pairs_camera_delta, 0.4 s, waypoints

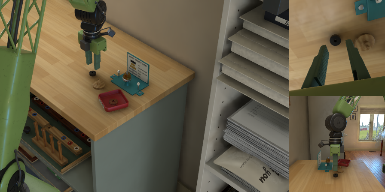R -196 -115 1850, -3 78 63, 70 46 -54, 36. Camera 1130, 3 -77 -63

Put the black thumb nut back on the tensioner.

position x=-4 y=+13 z=+13 rotation rx=+0.3 ry=-0.1 rz=+0.2
